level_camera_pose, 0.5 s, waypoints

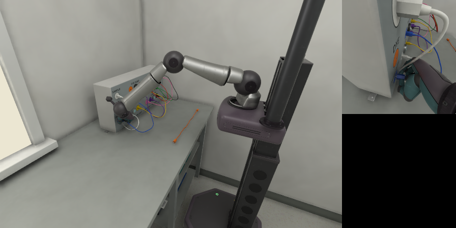R -295 551 956, -47 85 25, 46 -1 89, 0, tips 10 39 103, 18 61 108, 6 45 62, -10 43 56, -22 42 51. Base. Camera 1455, 2 45 89, 100 -4 0
R426638489453585525546499589000t500500500i500500500m500500500r500500500l500500500 B500500500

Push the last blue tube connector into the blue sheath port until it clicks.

R423637489452584525545500589000t512524483i507470478m500500499 B501500500
